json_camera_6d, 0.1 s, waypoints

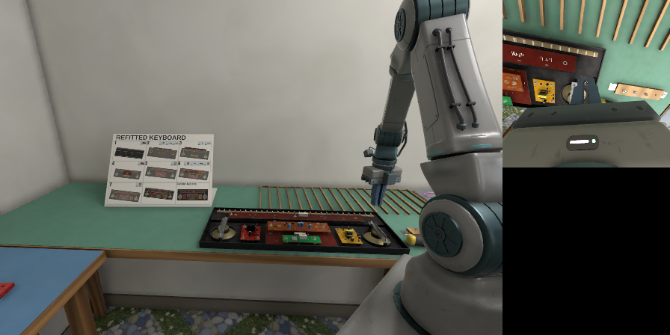R 419 113 813, -1 95 31, 98 -6 20, 8. Base. Camera 445, 1 -95 -30
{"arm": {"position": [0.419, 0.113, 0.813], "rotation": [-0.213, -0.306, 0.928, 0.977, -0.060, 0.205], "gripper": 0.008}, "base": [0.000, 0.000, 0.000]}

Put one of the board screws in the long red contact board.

{"arm": {"position": [0.373, 0.126, 0.829], "rotation": [-0.003, -0.312, 0.950, 1.000, 0.003, 0.004], "gripper": 0.000}, "base": [0.000, 0.000, 0.001]}
